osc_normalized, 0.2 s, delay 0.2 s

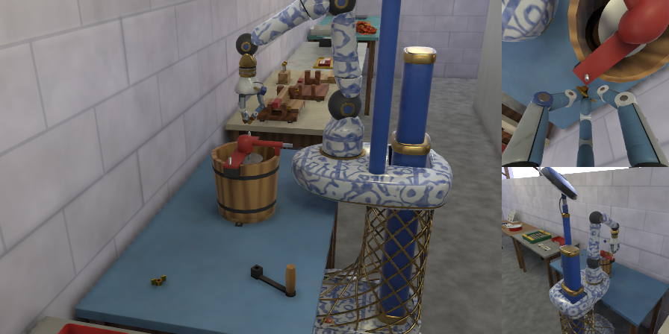R 386 45 295, 1 -1 -100, 95 32 0, 7, tips 0 -12 143, 12 6 145, -7 5 143. Base. Camera -32 1632 814, 23 -89 -40, -97 -24 -2

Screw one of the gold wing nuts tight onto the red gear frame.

[0.000, 0.002, -0.021, 0.000, 0.000, 0.000, 1.00, 0.000, 0.000, 0.000, 0.000, 0.000, 0.000, 0.000, 0.000, 0.000, 0.000, 0.000, 0.000]
